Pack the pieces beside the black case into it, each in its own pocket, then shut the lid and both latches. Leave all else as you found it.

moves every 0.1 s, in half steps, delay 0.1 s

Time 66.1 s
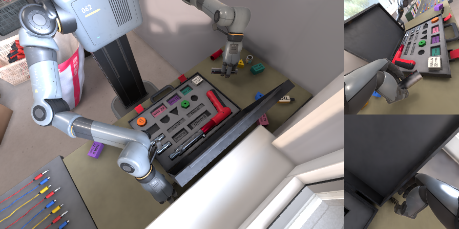C563 R483682266500600501566500425028t517525624i526569624m506569625r487540567e385634324 L545671388499600501507499600022t516473624i525434624m506434625r487458557e513640489

R498526501 L438496395500454500500e497544431
R497520499t500503500i500498500m500497500 L438498395499454498500e494544419
R498514501t500506500i500496500m500495500 L437498394497454499500
R500508500m500495500 L437498394498454501500
R500504500t500505500i500496500m500495500 L438500395500454500500
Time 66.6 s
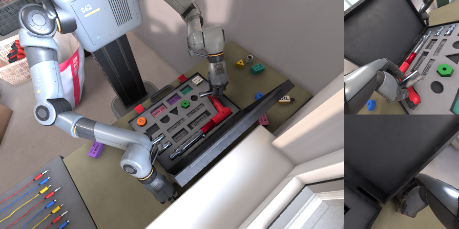C563 R483687266500600501566500425020t517529624i525566624m506565625r487540567e386635325 L529671359499600501465499594022t516473624i525434624m506434625r487458557e511651465

R500502500t500505500i500496500m500495500 L442500400500458500500
R498504501t500505500i500496500m500495500 L450506416500464500500
Rt500506500i500496500m500495500 L463514437499472498500
Rt500501499i500496500m500499499 L477528462499484498500
Rt500506498i500498499m500497498r500500499 L491536482500494500500
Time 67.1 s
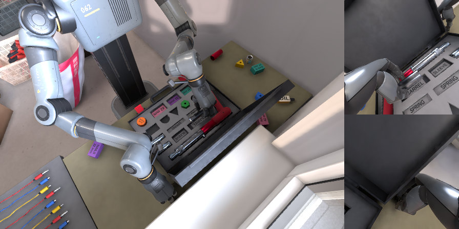C563 R483687266500600501566500425012t517532624i525562625m506560625r487540567e386635325 L517674339500600501439499579022t516473624i525434624m506434625r487458557e505655443

Rt501512496i500496498m500495497r500500497 L498534494
Rt502517495i500495498m500493497 L500522500
Rr500500497 L501512502
Rr500500497 L500504500
Ri500494498r500500497
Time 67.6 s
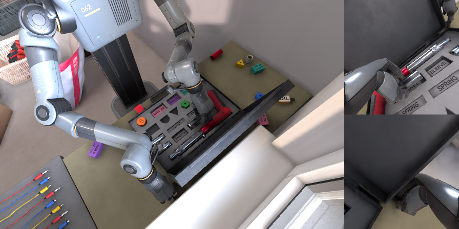C563 R483687266500600501566500425010t517534624i525562624m506560624r487540563e386635325 L517680338499600501438499579022t516473624i525434624m506434625r487458557e504656444

Rr500500497
hold
Rr500500497
hold
hold
R496504495r500501499 L501502497500498500500
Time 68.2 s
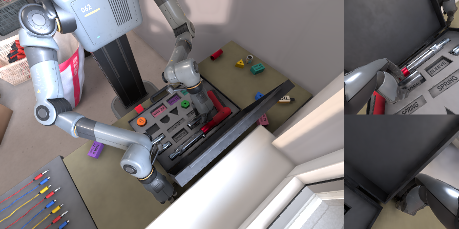C563 R483687266500600501566500425010t517534624i525561624m506560624r487540558e386635325 L517680338499600501438499579022t516473624i525434624m506434625r487458557e504656444

R489502489 L502506495
R477502479 L501510497
R468502472t501514495r500501499 L500512500
R464502469 L500512500
R468502472 L500508500m500507498r500499499
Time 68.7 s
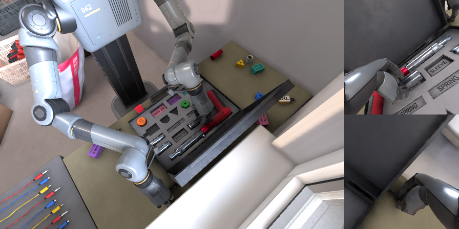C563 R478687262500600501566500425010t517534623i525562624m506560624r487542557e383634325 L517682338499600501437499578022t516473624i525434624m506434625r487458557e503656444

R476502477 L500504500
R486502486
R493502494
hold
hold
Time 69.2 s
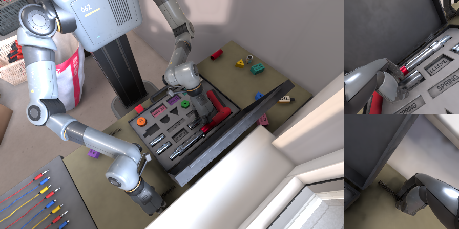C563 R473687258500600501566500425010t517534623i525562624m506560624r487542557e381634324 L517683338500600501437499578022t516473624i525434624m506435625r486457556e503656444

hold
Rt500507498i500496499m500496499 Lt501492498i500503499m500503499
R500500500t500499500i500499500m500499500e496494495 Lt500499500i500501500m500500501
Ri500501500m500501500 Lt500501500i500499500m500499500
R500498500t500499500i500502500m500502500 L501498497t500501500i500498500m500498500
R502492499t500499500i500503500m500503500 L501494497t500501500i500497500m500497500
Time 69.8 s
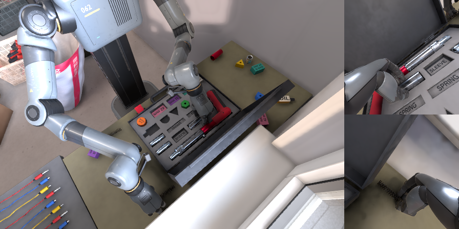C563 R473687258500600501566500425013t517532624i525563624m506561625r487542557e380633324 L517683338500600501437499578025t516476624i525433624m506435625r486457556e503656444

R502486499t500498500i500503500m500503500 L500488500t500502500i500497500m500496500
R502478499t500497500 L500478500t500504500i500497500m500492500r500502504
R500470500t500497500m500502500r500499504 L503466501t500501500i500499500m500497500r500501505
R500460500t500494500i500504500m500506500r500498506 L511456513500494500500t500505500i501494500m500494500r500501505
R501456502500502500500i500503500r500499507 L527454526500486500500t501510500i501489500m500490500r500501506
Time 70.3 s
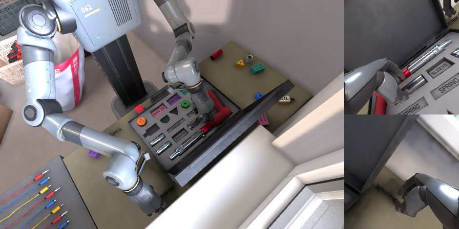C563 R473680257500600501566500425022t517528624i525567624m506566625r487541560e379631322 L518676339499600501436499577034t516479624i526428625m506427625r487458561e504656443

R509468507500506500500t500496500r500500506 L550470547500476500500t501515499i501485500m500485499
R516484513500510500500r500500504 L571488567500466500500t500513499i501487500m500487499r500501504
R522496517500512500500 L585498581500458500500t500508500m500493500e506502549
R522500519500514500500 L592500589500454500500
R513502512 L595500590502454499500
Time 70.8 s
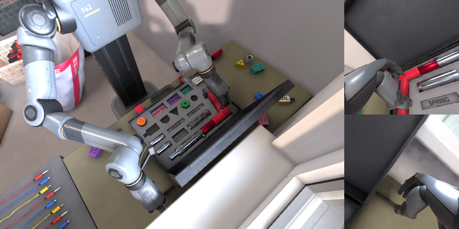C563 R477676261500600501558500419029t517524623i526569624m506570625r487540566e382631323 L538672357499600500414499552067t517495624i527411625m506411625r487460566e505656453

R506502504 L594500588502454499500
R499502498 L595500590502452499500
L595500590500452500500e506494528
L594500588500454500500e511492524
L597500589502454499500e513492516
